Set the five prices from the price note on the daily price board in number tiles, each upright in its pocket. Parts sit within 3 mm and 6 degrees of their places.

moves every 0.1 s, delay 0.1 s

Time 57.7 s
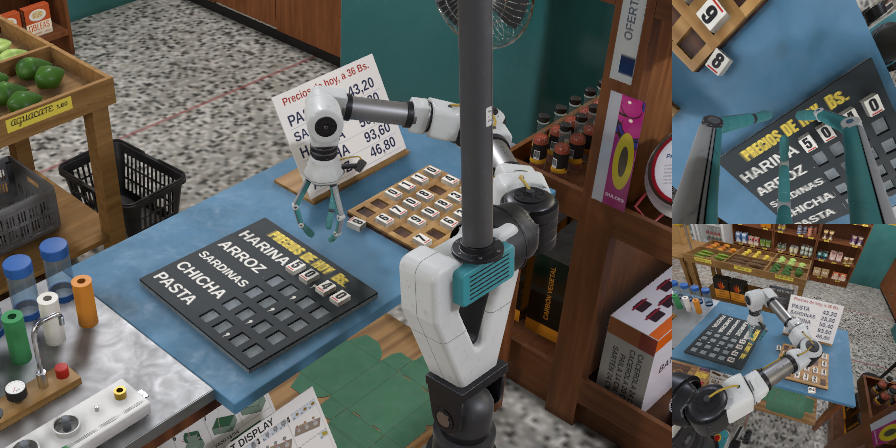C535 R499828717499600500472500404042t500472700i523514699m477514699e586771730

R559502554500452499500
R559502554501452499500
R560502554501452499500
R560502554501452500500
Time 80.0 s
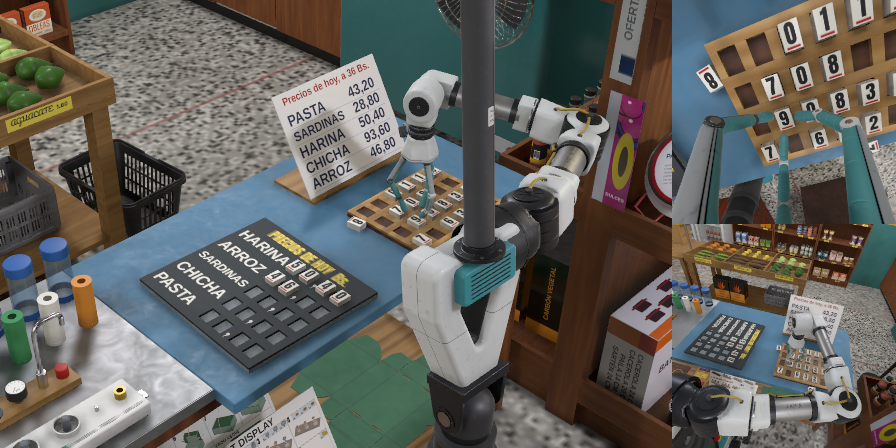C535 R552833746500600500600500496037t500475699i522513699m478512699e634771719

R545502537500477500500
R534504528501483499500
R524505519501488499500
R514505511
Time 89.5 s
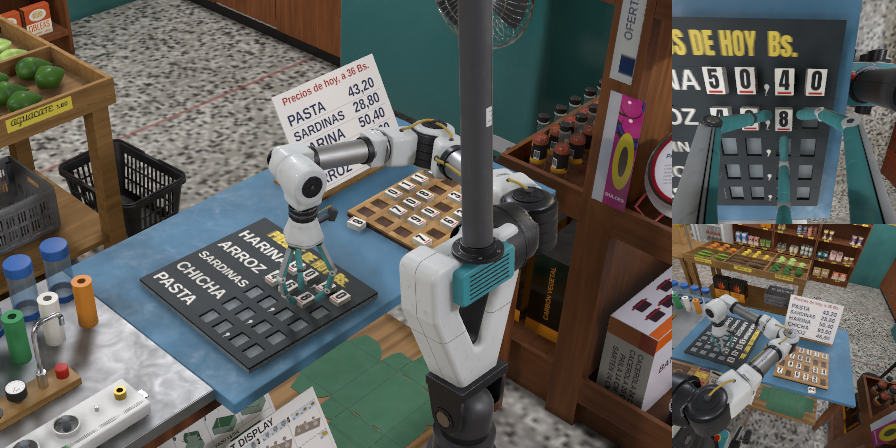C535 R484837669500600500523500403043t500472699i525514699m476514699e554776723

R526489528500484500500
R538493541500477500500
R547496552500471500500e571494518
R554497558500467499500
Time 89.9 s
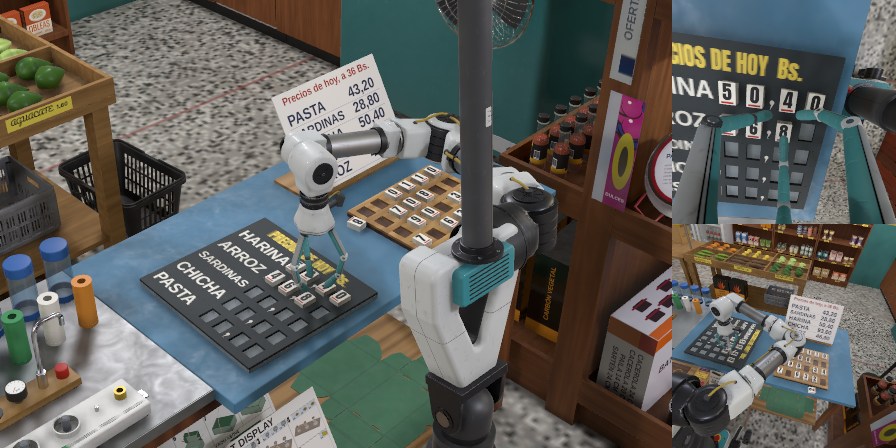C535 R493833678500600500540500408042t500473699i524514700m476513699e569774727

R557498561500466499500
R558499561500465499500
R558499561501465500500
R557499562501464500500
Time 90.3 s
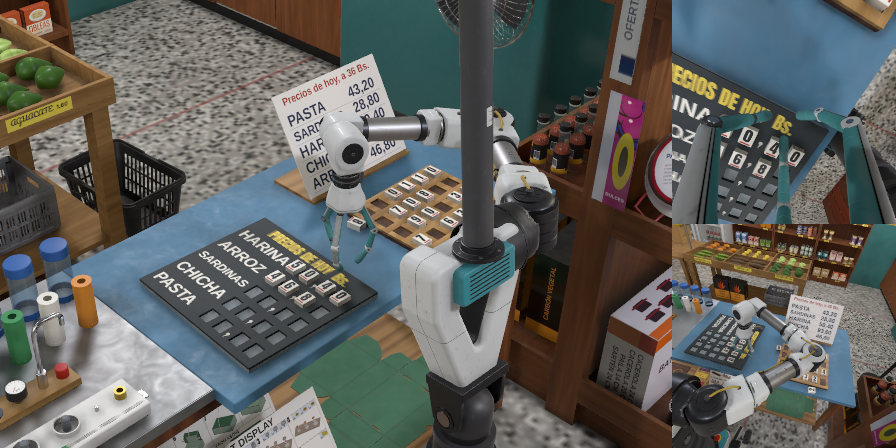C535 R510833698500600499570500429042t500473699i524514700m476513699e596773730

R557499562501464500500
R557499562501464499500
R557499562501465499500
R557498562501465499500
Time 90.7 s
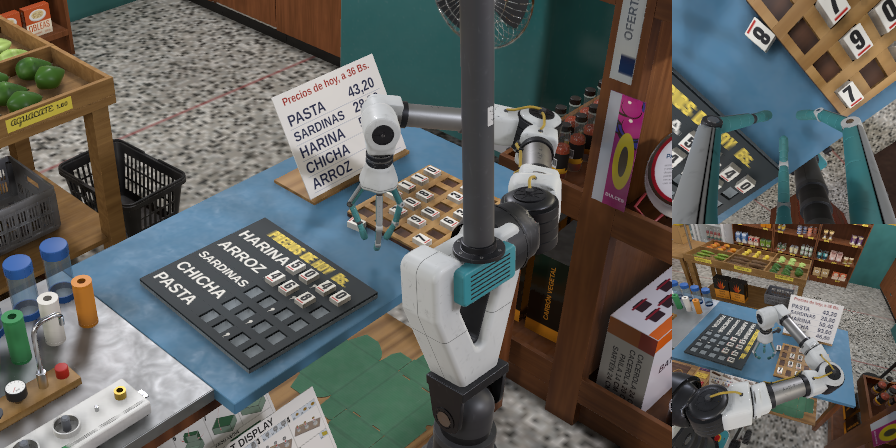C535 R529833718500600500592500461042t500473699i524514700m476513699e619772726

R557498561500465500500
R555498559500466500500
R552499555500468500500
R545501547501472500500
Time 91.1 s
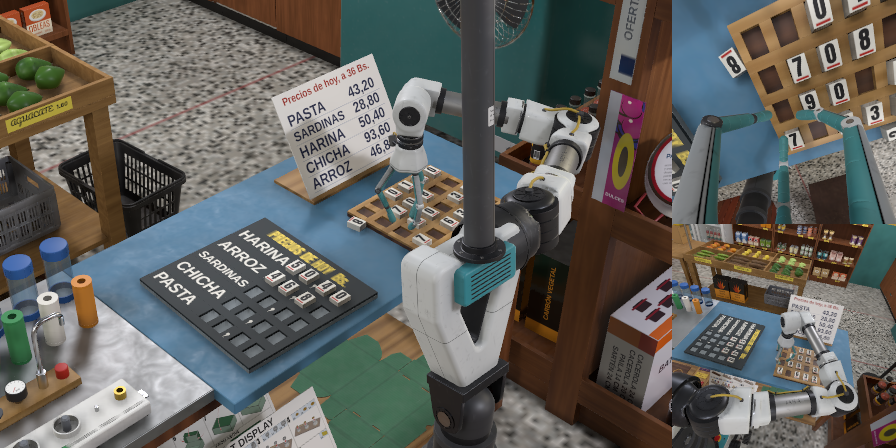C535 R547833737500600499600500497042t500473699i524514700m476513699e635771719

R536503538501477500500
R526505527501484500500
R517505517501489499500
R509504509
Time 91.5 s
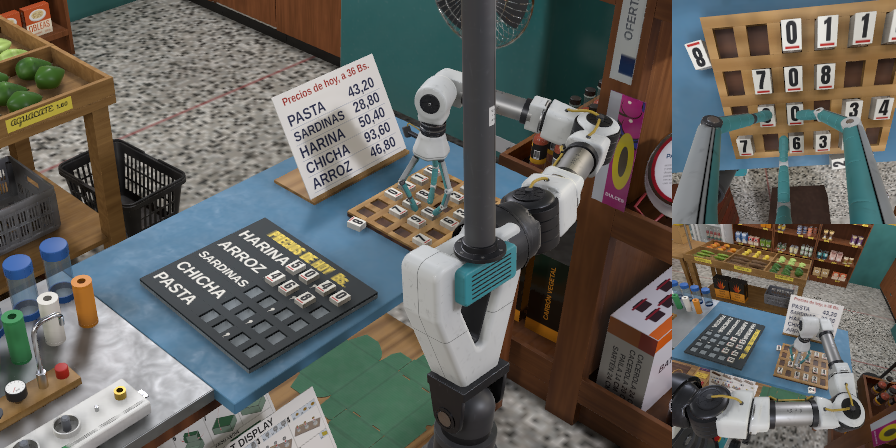C535 R558835749500600499598501521042t500473699i524514700m476513699e640770716

hold
hold
hold
hold
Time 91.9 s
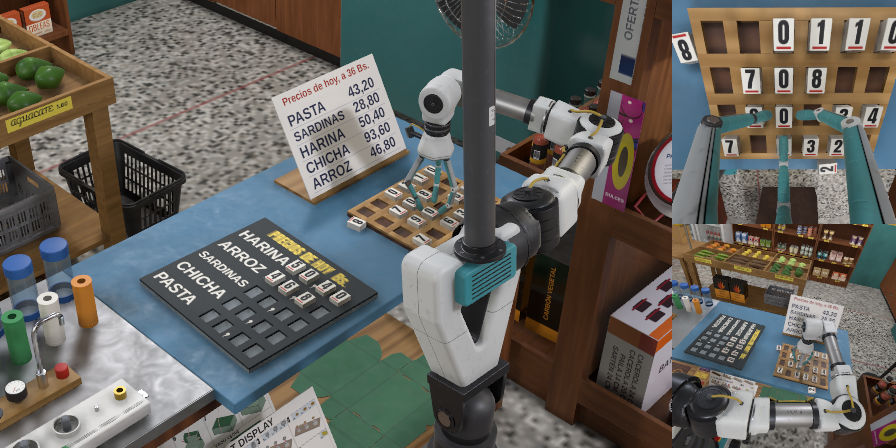C535 R560836751500600500597500525042t500473699i524514700m476513699e641770716

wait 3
R499498498
hold
hold
R500504499
R500509499500499500500
R500513499e502499499
R500512498
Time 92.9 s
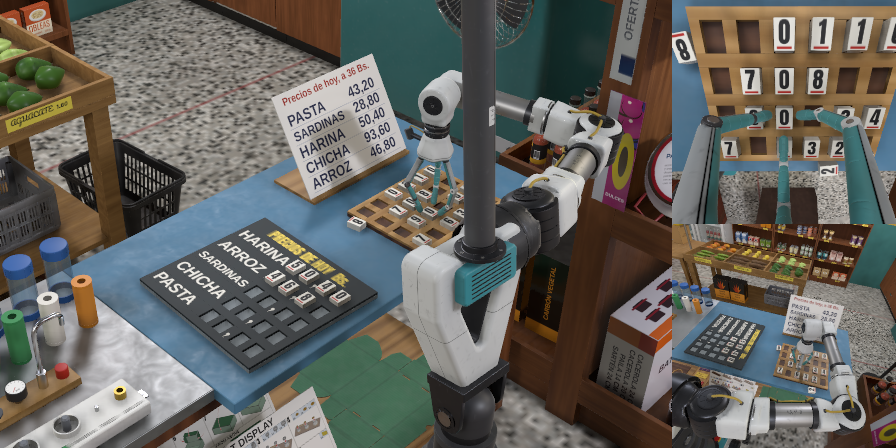C535 R559838751500600500597500525042t500473699i524514700m476513699e641771716

hold
R500503498
hold
hold
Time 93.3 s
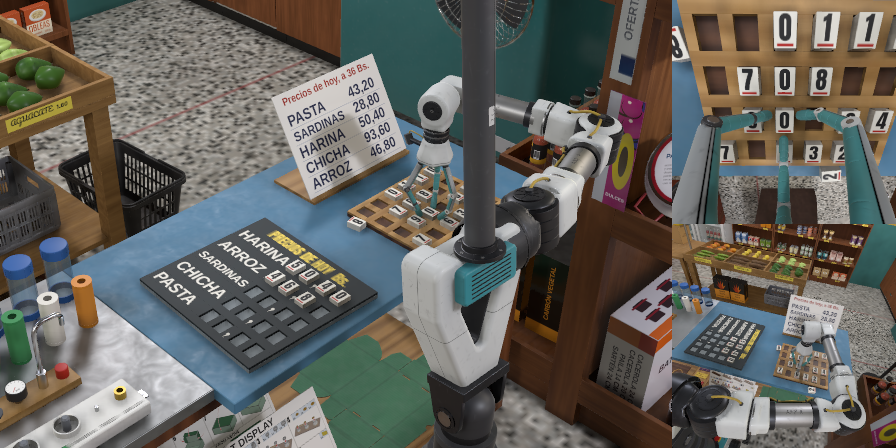C535 R559840751501600500597500526042t500473699i524514700m476513699e641770716

hold
Rt500508500i493496500m507497500
hold
Ri495497500
Rt500503500i497497499
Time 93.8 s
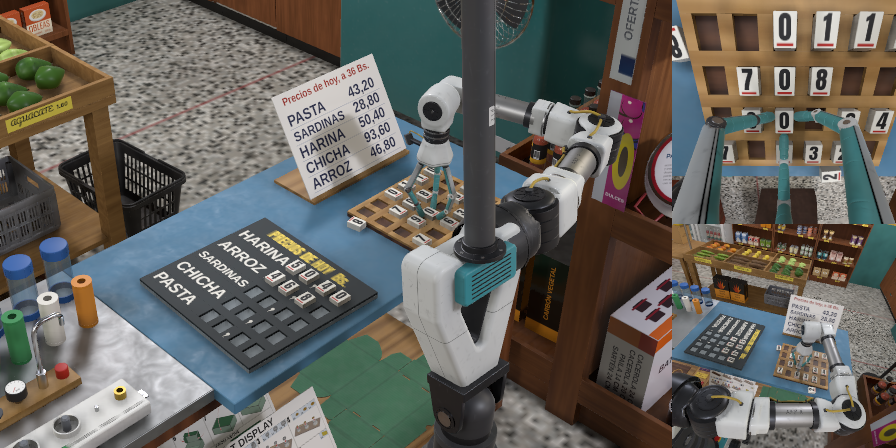C535 R559840751500600500597500526031t500479700i519512700m481511700e641770716

Rt500504500i495495499m503498500
Rt500505500i493494498m505497500
Rt500506499i492493498m506496500
Rt500507498i491492497m506495499
Rt500507497i490491496m507495498
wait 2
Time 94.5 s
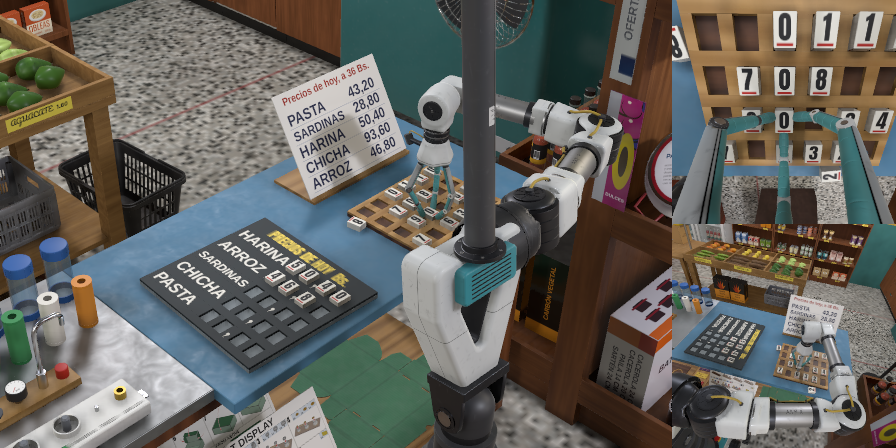C535 R560840751500600500597500526029t500479700i518510700m482510700e641770716

hold
R500492499
R499486498
R496480494500502501500
R492480488500505500500
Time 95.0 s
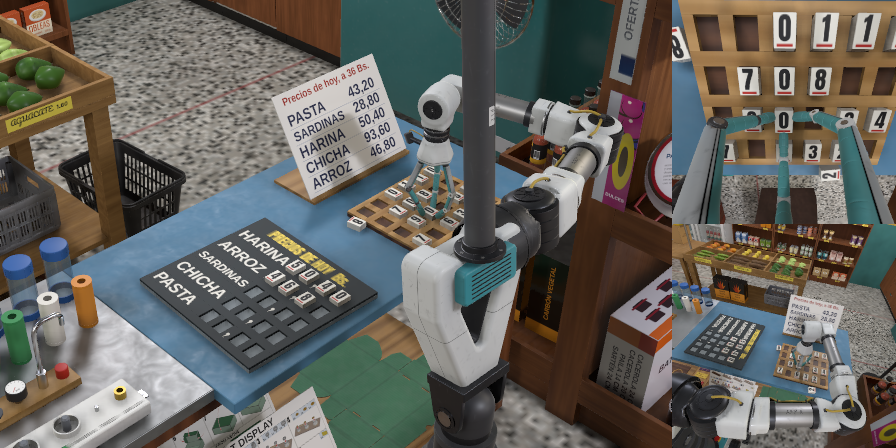C535 R559838751500600500597500525029t500479699i518510700m482510700e641770716

R485483478500511500500
R477487467500516500500
R466491453500523500500
R457494441500529500500
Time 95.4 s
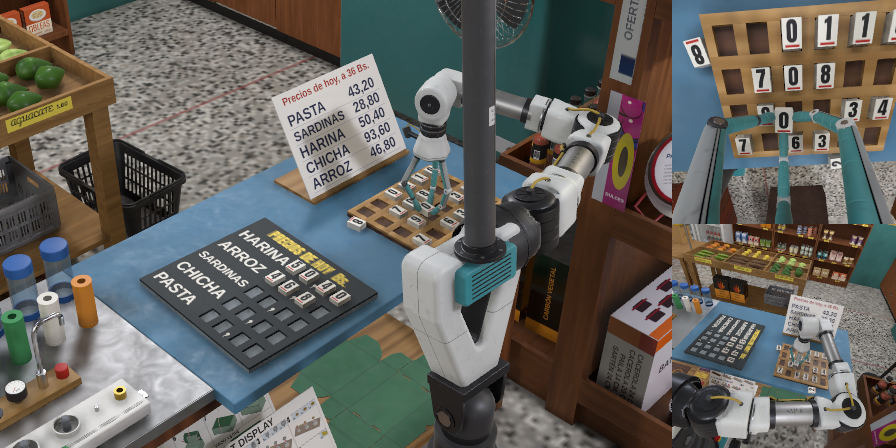C535 R554833744500600500599500514029t500479699i518510700m482510700e638770717

R451497433500533500500
R449498430500535500500e458504519
R449499428500536500500e451503519
R449499428500536500500
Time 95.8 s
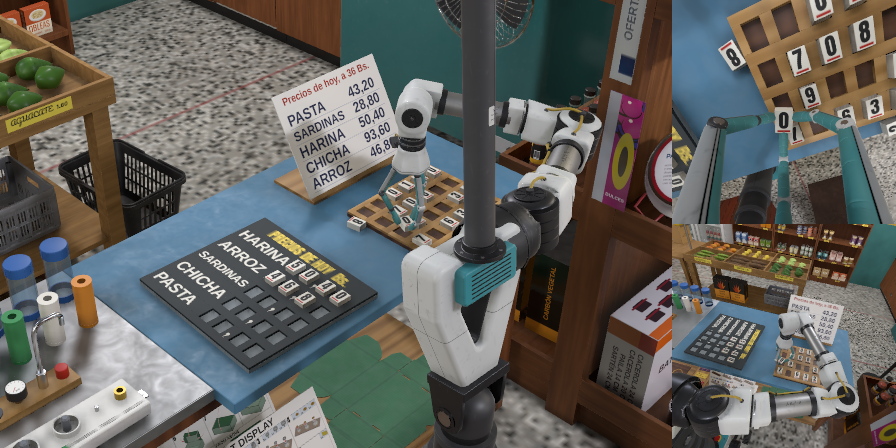C535 R541833727500600500599500484029t500479699i518510700m482510700e629771722

R449499428499536500500
R449499428499537500500
R449499428499537500500
R449499428500537500500e422503507
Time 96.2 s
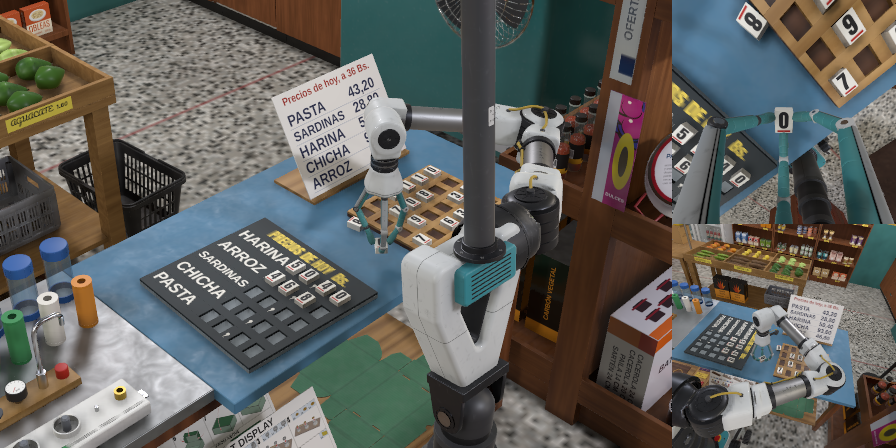C535 R523833702500600500582500443029t500479699i518510700m482510700e602773729

R449498428500536500500
R449498429500536500500
R451499432500534500500
R454499436500532501500
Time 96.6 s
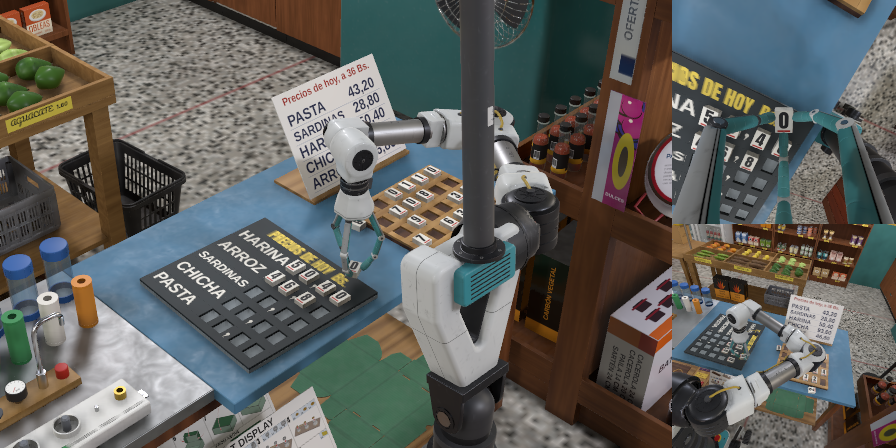C535 R508832683501600500558500419029t500479699i518510700m482510700e581773729

R461502444500528501500
R469504454500523501500
R478507467499517501500
R486508478499511501500
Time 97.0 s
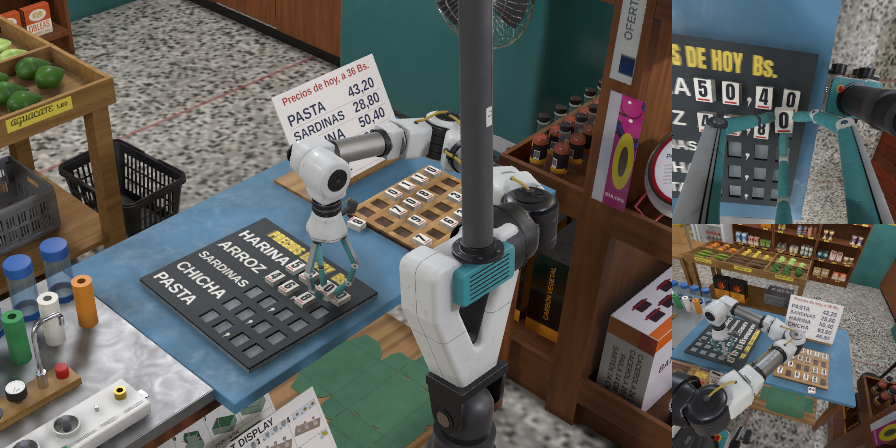C535 R494833664501600500527500404029t500479699i518510700m482510700e555774723

R492506488
hold
hold
hold
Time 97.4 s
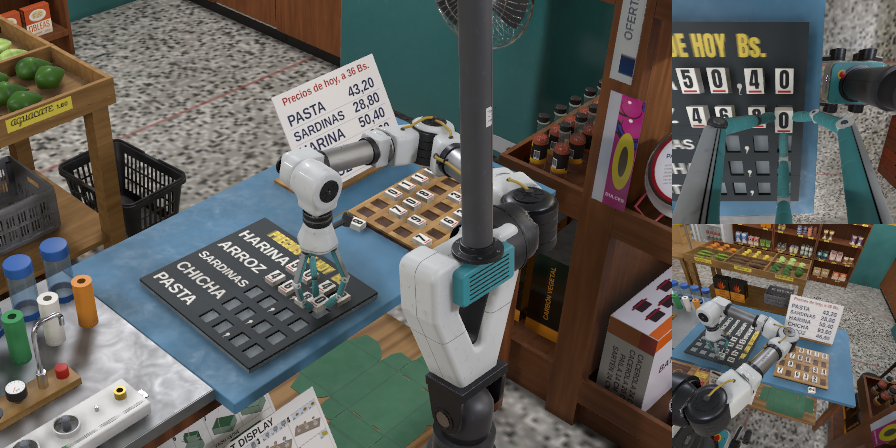C535 R491835660500600500520500402029t500479699i518510700m482510700e553775722

hold
hold
hold
R501500499
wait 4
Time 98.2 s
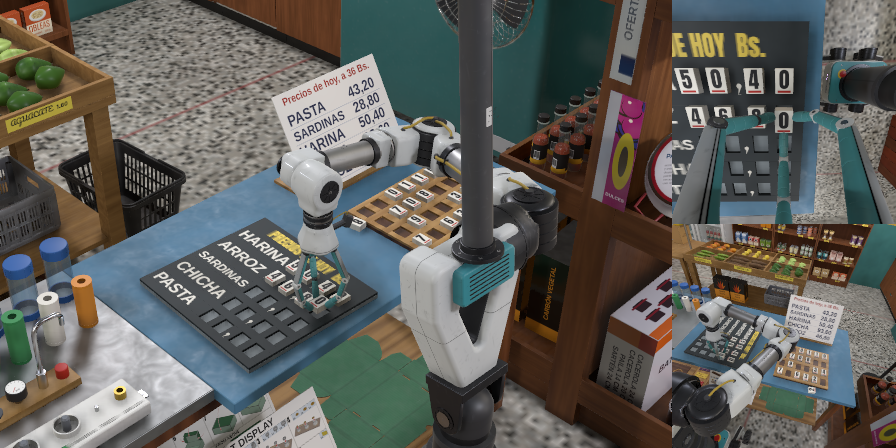C535 R491836660500600499520500402029t500479699i518510700m482510700e553776722

R499502498
R499505497501501500500
R499507497
R499508497
R500507498
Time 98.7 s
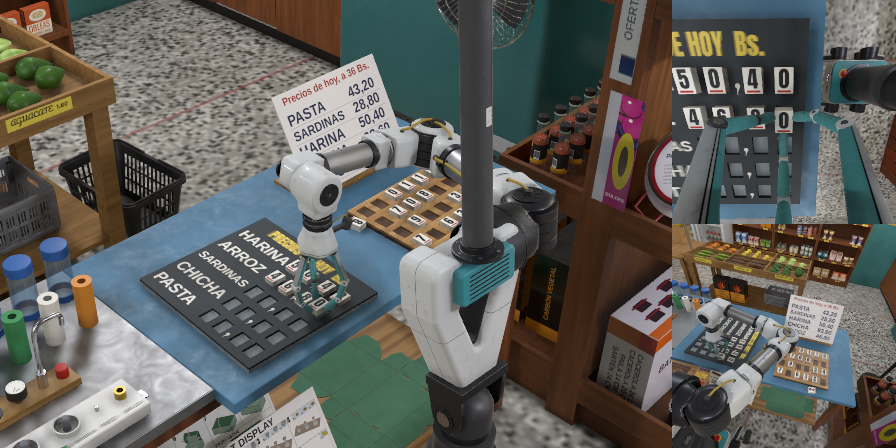C535 R491838660500600500520500402029t500479699i518510700m482510700e552776722

R500506498
R500505499
R500505499
hold
